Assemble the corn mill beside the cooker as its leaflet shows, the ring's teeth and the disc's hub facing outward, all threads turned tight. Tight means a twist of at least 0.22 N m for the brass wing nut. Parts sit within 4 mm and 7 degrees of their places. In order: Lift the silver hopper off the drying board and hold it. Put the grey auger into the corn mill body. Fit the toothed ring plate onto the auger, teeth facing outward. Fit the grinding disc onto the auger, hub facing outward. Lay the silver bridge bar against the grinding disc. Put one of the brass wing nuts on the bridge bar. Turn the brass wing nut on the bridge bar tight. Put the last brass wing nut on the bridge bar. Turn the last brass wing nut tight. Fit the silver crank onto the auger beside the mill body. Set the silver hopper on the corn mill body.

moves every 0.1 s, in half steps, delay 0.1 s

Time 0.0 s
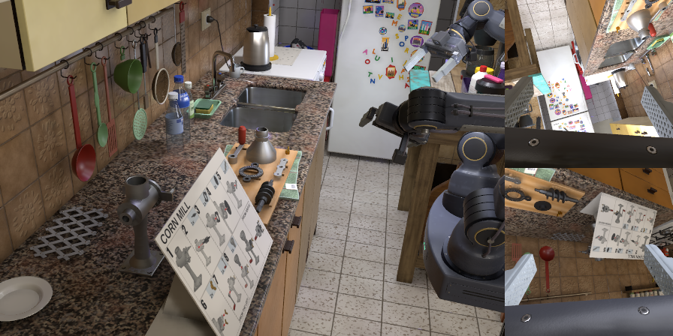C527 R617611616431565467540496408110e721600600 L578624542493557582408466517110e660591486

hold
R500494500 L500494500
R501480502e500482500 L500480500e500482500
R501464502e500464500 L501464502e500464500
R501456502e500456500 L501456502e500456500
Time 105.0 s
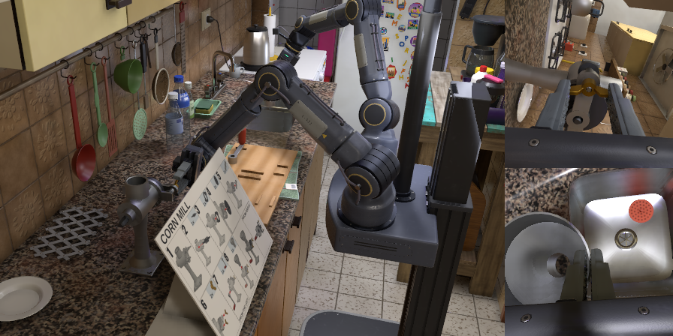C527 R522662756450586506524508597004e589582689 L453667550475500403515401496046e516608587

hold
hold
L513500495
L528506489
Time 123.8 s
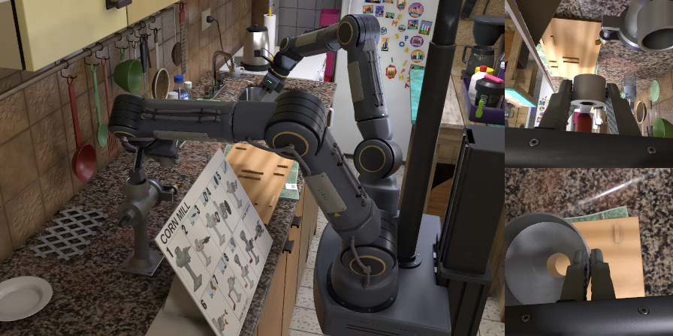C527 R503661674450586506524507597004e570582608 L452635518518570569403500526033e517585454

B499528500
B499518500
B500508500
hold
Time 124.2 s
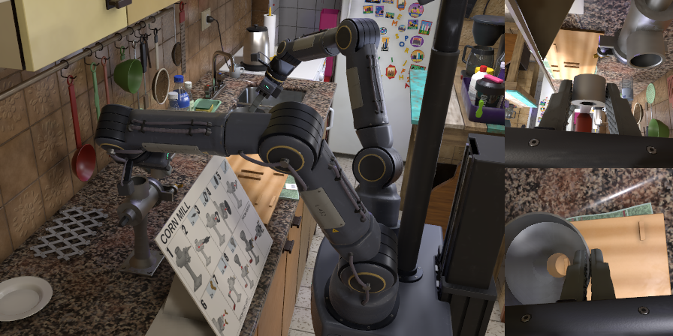C527 R501661665450586506524507597004e568582600 L451635509518570569403500525033e515585446

hold
hold
hold
L498496499504506509500
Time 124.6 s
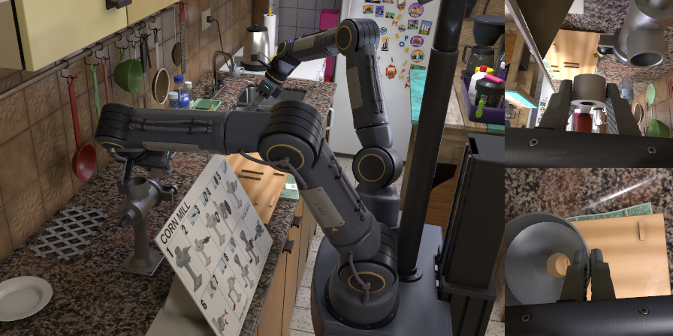C527 R501661666450586506524508597004e568582600 L451635510518571569403500526033e515585446

L490492502507516521500
L481488507510530541500
L474484510513540556500
L468482514515548564500
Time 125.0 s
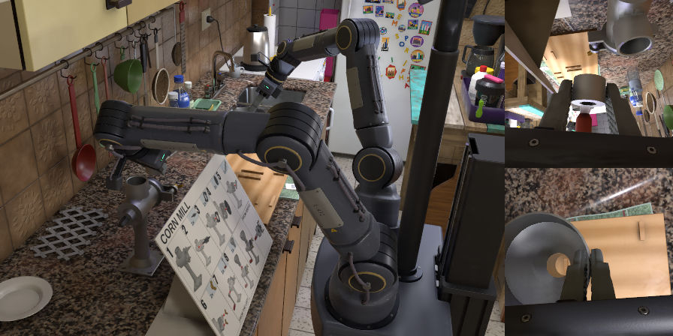C527 R501661666450586506524508597004e568582600 L447633512513571570415472544033e514586445

L466480514514552567500
L464480515512554569500
L465478516512554569500
L465478516510554568500
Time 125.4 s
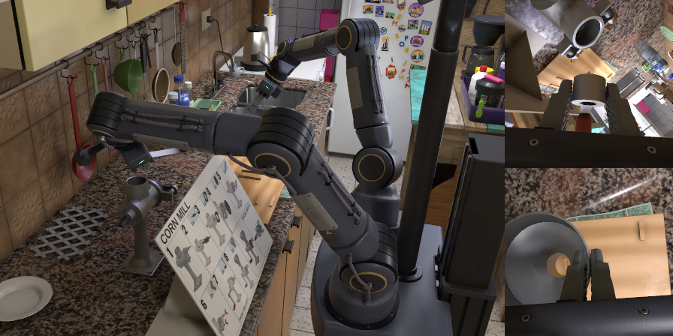C527 R501661666450586506524508597004e568582600 L439629515505569572462435566033e509589445

L464478515508556570500
L467484508506556570500
L473488498505554567500
L479496482503556565500
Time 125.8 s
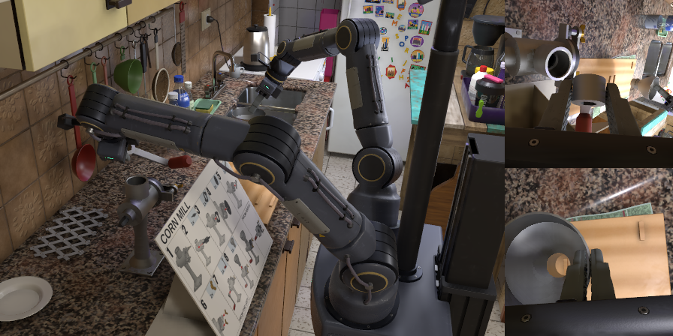C527 R501662666450586506524508597004e568582600 L431626517500568574528429565033e504593446

L484504467501560566500
R501498498 L488508458503562565500
L491512453502562563500
L493514450500560562500
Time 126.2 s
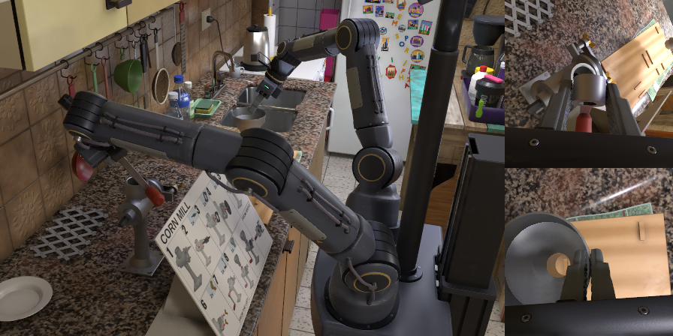C527 R501662666450586506524508597004e568582600 L428628509501567574581457539033e502596441

L493514450500564562500
L493512452501566557500
L493520454499564549500
L496534464498552537500
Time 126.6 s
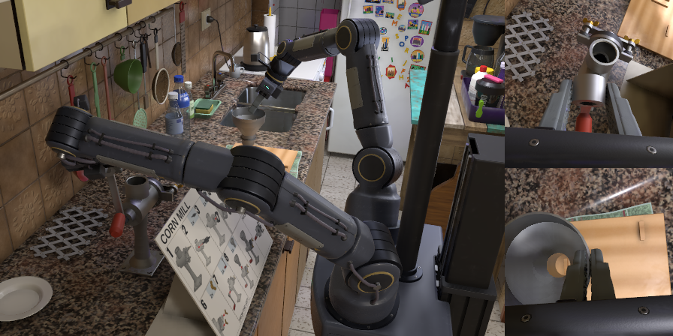C527 R501662666450586506524508597004e568582600 L425633498508569572599501488033e497603438

L501548477499536523500
L504566491500520508500
L506580501497508497500
L505586505496502493500
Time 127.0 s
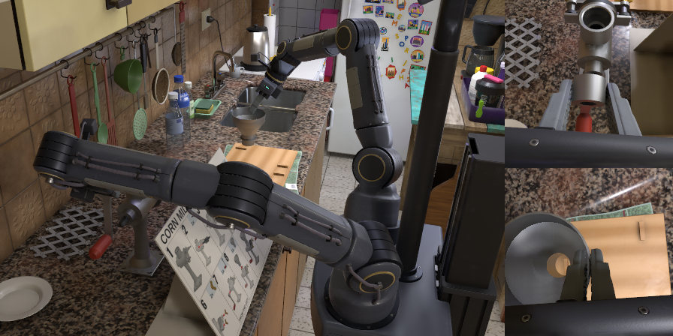C527 R501662666450586506524508597004e568582600 L425646496514570570597506475033e494608436

L505584505498500492500
L507584504498500492500
L507576503499500494500
L505554503499500496500
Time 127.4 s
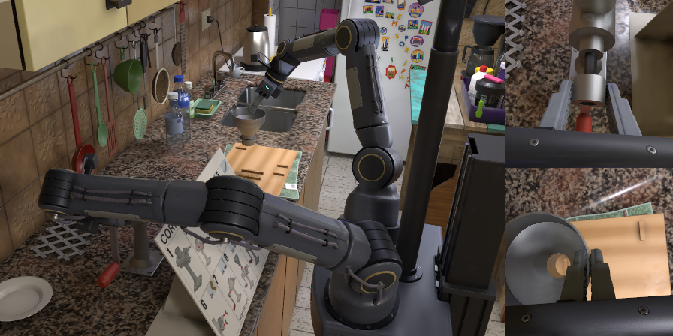C527 R501662666450586506524508597004e568582600 L426664498518570569597500475033e490613434

L502532501499500496500
L502514500
L504502499498500500500
hold
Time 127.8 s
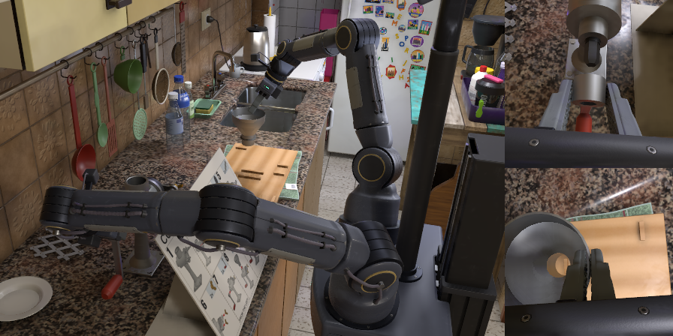C527 R501662666450586506524508597004e568582600 L426669498519570568597499475033e489615434

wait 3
L502498500
L500498500
L501498504500500502500
L503498505
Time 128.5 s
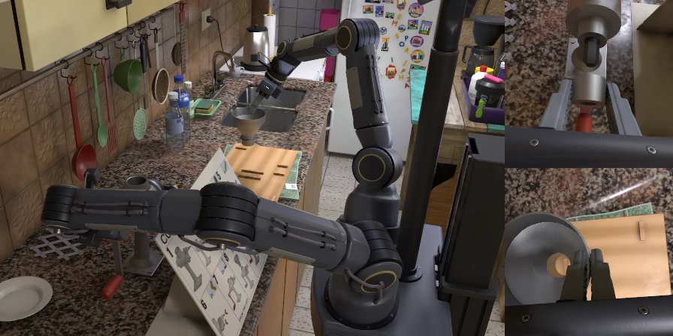C527 R501662666450586506524508597004e568582600 L426669498519571568597499475033e489615435

L504496507
L504496507
L504498509
L504498509
